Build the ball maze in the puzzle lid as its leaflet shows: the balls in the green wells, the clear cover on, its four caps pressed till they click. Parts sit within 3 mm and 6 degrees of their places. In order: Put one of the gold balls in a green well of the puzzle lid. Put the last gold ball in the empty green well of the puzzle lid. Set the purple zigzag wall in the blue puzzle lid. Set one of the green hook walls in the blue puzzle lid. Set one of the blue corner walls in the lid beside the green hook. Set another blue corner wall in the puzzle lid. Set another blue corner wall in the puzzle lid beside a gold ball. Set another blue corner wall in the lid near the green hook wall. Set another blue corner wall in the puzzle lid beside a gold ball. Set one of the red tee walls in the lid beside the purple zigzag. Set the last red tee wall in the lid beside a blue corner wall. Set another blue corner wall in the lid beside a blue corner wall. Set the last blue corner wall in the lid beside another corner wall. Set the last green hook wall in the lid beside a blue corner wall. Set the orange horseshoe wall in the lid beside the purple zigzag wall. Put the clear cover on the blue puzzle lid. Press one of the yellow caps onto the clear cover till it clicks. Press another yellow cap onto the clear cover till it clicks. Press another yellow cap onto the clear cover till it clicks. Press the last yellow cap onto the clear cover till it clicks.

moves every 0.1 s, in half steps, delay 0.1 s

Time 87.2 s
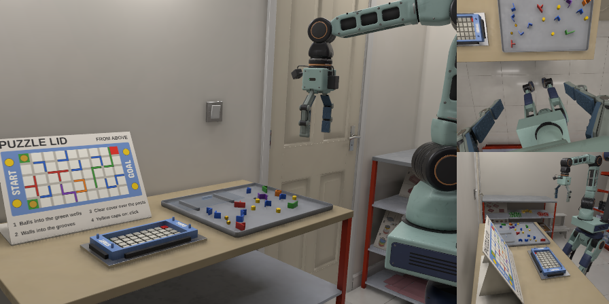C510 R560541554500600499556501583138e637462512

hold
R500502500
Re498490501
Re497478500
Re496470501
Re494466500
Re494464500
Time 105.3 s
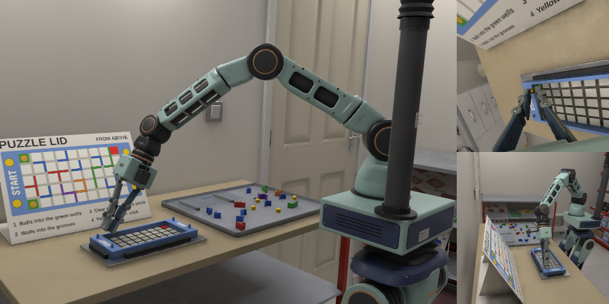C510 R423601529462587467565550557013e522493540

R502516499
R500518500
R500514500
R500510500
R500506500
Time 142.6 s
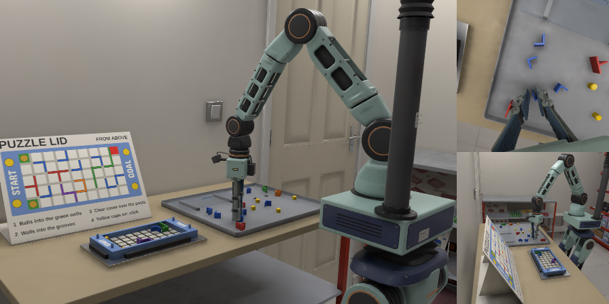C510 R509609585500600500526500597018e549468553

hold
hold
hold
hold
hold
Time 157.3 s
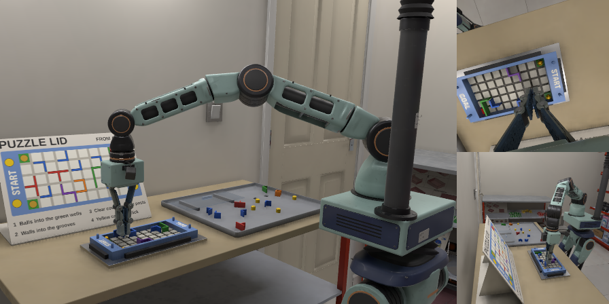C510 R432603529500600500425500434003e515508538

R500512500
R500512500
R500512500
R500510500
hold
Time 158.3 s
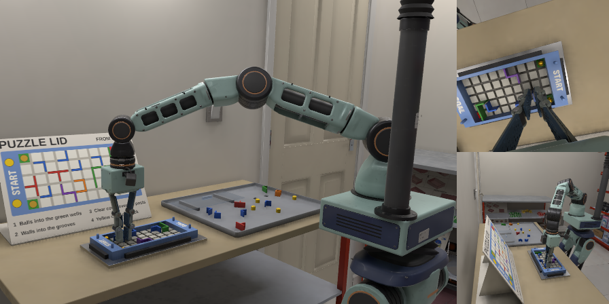C510 R432607529500600500425500434011e514510538

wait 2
R501480502
R505462506500502500507
R524454522
R548462541500504500500
R574474563498508501500
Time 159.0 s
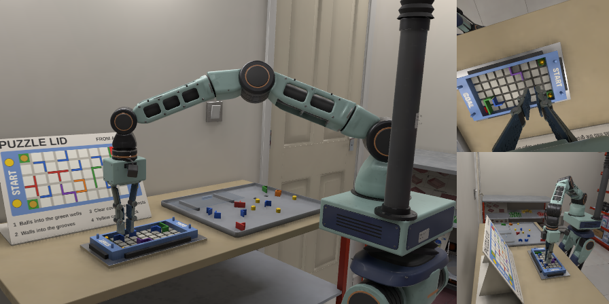C510 R434601531500600500425500434018e517504540

R591488577497510500500
R601496585499510498500
R601500585500510497500
R601500585500510497500
R601500585499510498500
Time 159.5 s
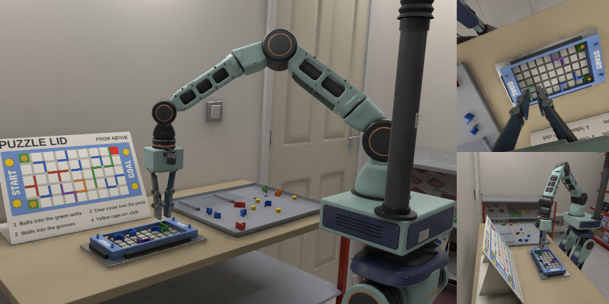C510 R457597551499600500420499441018e534483554

R599500584499510498500
R601500585500510497500
R601498585500510497500e558466522
R597498583500510497500
R597500583500510497500
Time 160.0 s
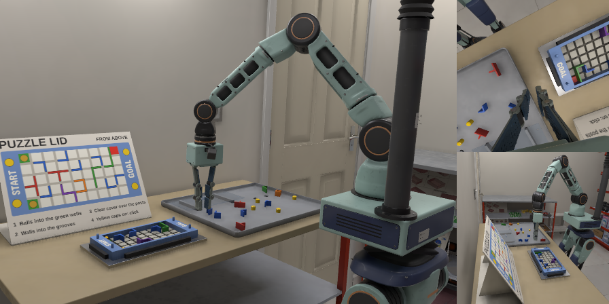C510 R485597574499600500414499449018e552471563

R598502582499510498500
R586506571499508498500
R572512560500508497500
R550522544
R530528527
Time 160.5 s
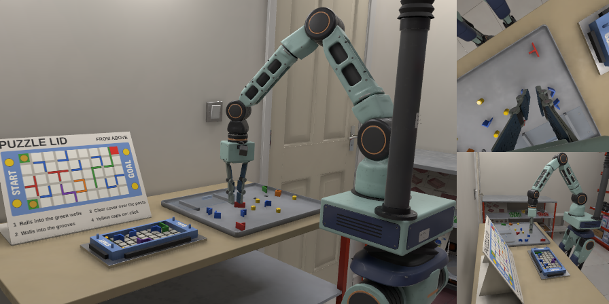C510 R509599594500600500410500456018e565467569

R515526511
R505518503500502500500
R501510502
R500506500
hold
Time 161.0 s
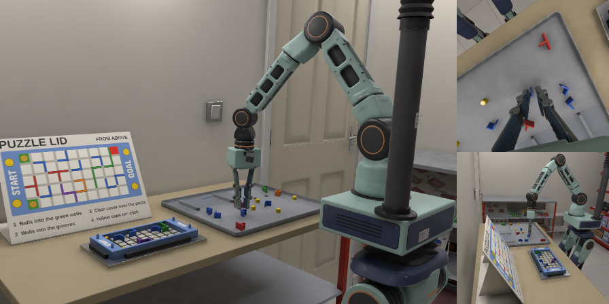C510 R513604598500600499409500458018e565469573

hold
hold
R504506502
R507512502
R506514500
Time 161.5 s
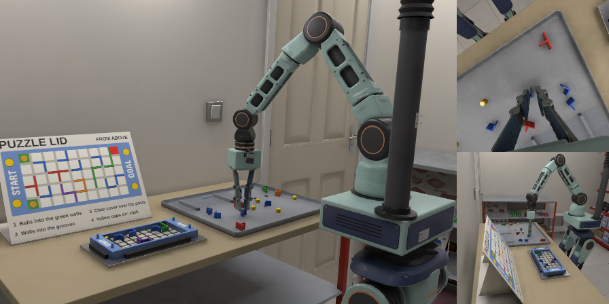C510 R514605598500600500409500458018e565469573

R504514499
R502514499
R500512500
hold
R500504500
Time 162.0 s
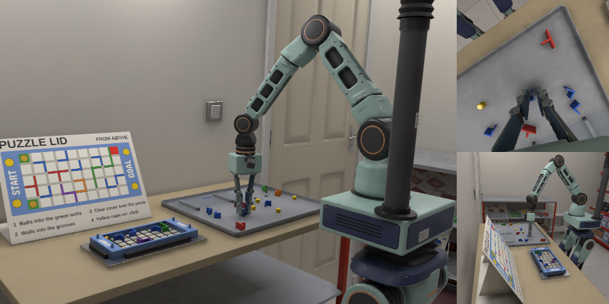C510 R514609598500600499409500457018e564471575

R502502499500500500482
hold
hold
hold
hold
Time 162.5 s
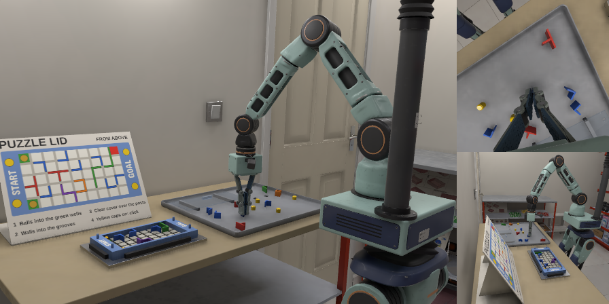C510 R514609598500600500410500457003e564471575

hold
hold
hold
R500480500
R497458500
R490444488500498500500
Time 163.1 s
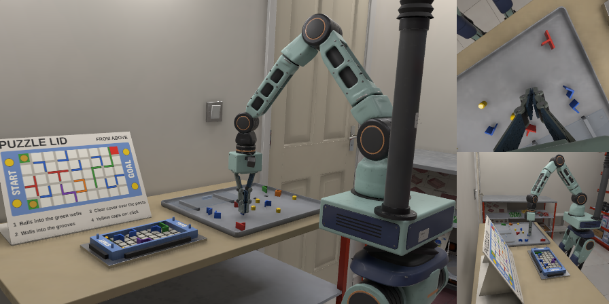C510 R514606598500600500409500458003e565470574

R475442474500494500500
R455456449500492500500
R434476428500490500500
R419490414502486499500e453504466
R413498406500486500500e444512468
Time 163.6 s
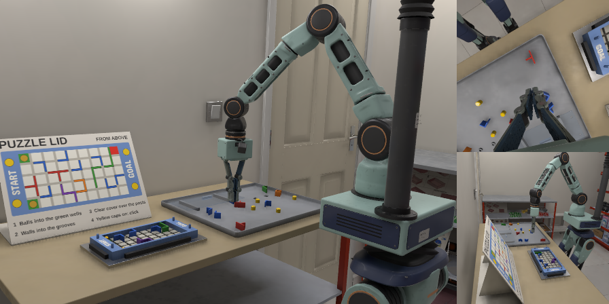C510 R503595585500600500413500451003e565465566

R412500402498486501500
R415500402498486501500
R414500405500486500500
R414502405500486500500
R423506415500488503500
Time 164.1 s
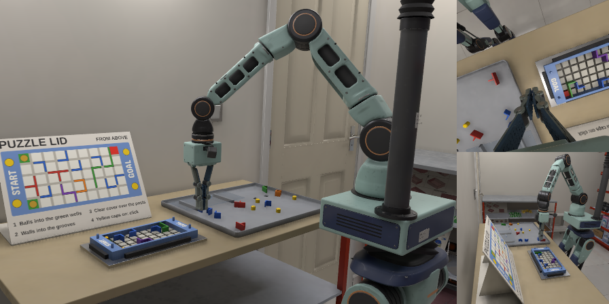C510 R479595559501600500420501440003e549470558

R437508428500490503500
R452512446500492503500
R466516463
R482518479498498501500
R494516492
